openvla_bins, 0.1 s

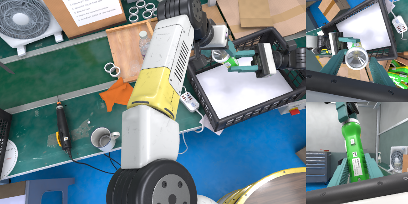R 262 -134 792, -98 7 -17, -11 -97 21, 38. L 198 -147 699, 55 12 83, -82 -10 56, 63. Camera 976, -13 -43 -89

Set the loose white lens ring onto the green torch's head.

128 128 128 128 128 128 66 128 128 128 127 128 128 113
